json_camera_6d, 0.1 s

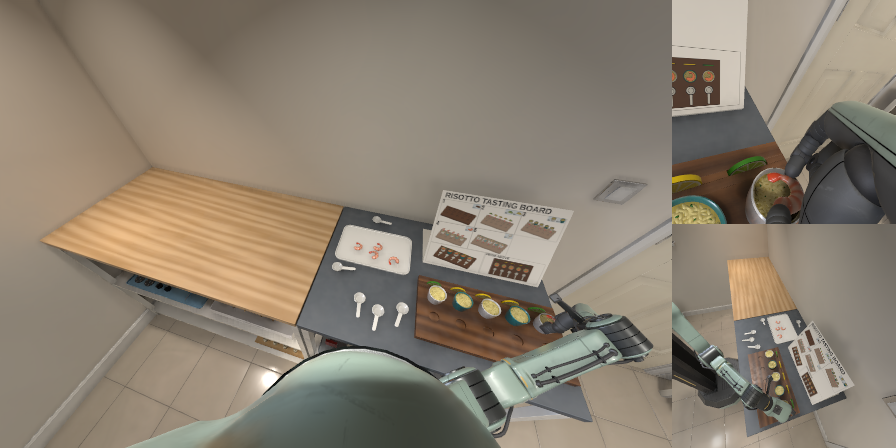R 674 310 702, -7 56 83, 91 -30 28, 19, tips 22 30 129, 23 82 131, 8 54 76, -13 52 67. Base. Camera 787, 0 -68 -73
{"arm": {"position": [0.674, 0.310, 0.702], "rotation": [-0.402, -0.775, 0.488, 0.913, -0.297, 0.281], "gripper": 0.019, "thumb": [0.022, 0.030, 0.129], "index": [0.023, 0.082, 0.131], "middle": [0.008, 0.054, 0.076], "ring": [-0.013, 0.052, 0.067]}, "base": [0.000, 0.000, 0.000]}

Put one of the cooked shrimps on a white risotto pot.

{"arm": {"position": [0.674, 0.313, 0.705], "rotation": [-0.402, -0.775, 0.488, 0.913, -0.298, 0.280], "gripper": 0.004, "thumb": [0.022, 0.035, 0.127], "index": [0.024, 0.075, 0.128], "middle": [0.008, 0.054, 0.076], "ring": [-0.013, 0.052, 0.067]}, "base": [0.000, 0.000, 0.000]}
